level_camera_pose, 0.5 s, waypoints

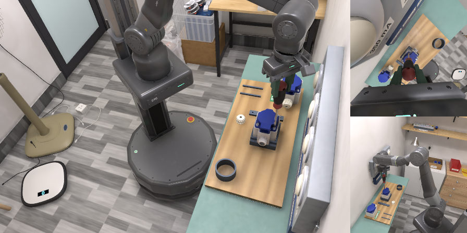R 209 655 603, 0 100 0, -92 0 -38, 31. Base. Camera 1750, -11 77 63, 99 15 0
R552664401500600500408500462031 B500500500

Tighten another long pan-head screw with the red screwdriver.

R552664401500600500490500401000
